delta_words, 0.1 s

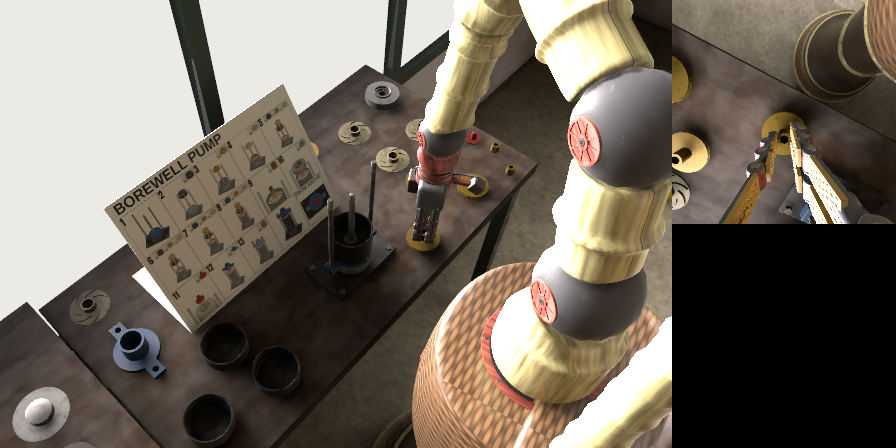R 179 1023 733, 0 100 0, -22 0 -98, 18. Base. Camera 1060, 0 81 59, 100 1 0

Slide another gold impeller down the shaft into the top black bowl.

R up 2 tipaway 0 close 18 B500500500
